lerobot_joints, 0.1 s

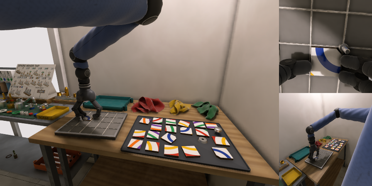R joints 102 12 -112 110 -68 5 70, 636 80 27, 0 0 -100, -45 89 0, 47, tips 0 -35 159, 15 34 160, -15 34 160. Torso joints 633. Base. Camera 225 -571 390, 79 54 -29, 56 -83 -1
{"j1.pos": 102.2, "j2.pos": 11.9, "j3.pos": -111.8, "j4.pos": 109.8, "j5.pos": -68.1, "j6.pos": 4.8, "j7.pos": 69.9, "grip.pos": 31, "thumb_x.pos": 0.0, "thumb_y.pos": -35.5, "thumb_z.pos": 159.4, "index_x.pos": 15.2, "index_y.pos": 34.2, "index_z.pos": 160.1, "middle_x.pos": -15.2, "middle_y.pos": 34.2, "middle_z.pos": 160.1, "t1.pos": 633.5, "forward.pos": 0.0, "left.pos": 0.0, "turn_left.pos": 0.0}

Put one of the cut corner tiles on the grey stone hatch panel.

{"j1.pos": 102.8, "j2.pos": 11.8, "j3.pos": -112.2, "j4.pos": 110.0, "j5.pos": -67.6, "j6.pos": 5.2, "j7.pos": 70.1, "grip.pos": 32, "thumb_x.pos": 0.0, "thumb_y.pos": -35.8, "thumb_z.pos": 160.5, "index_x.pos": 15.2, "index_y.pos": 36.2, "index_z.pos": 162.1, "middle_x.pos": -15.2, "middle_y.pos": 36.2, "middle_z.pos": 162.1, "t1.pos": 633.5, "forward.pos": 0.0, "left.pos": 0.0, "turn_left.pos": 0.0}
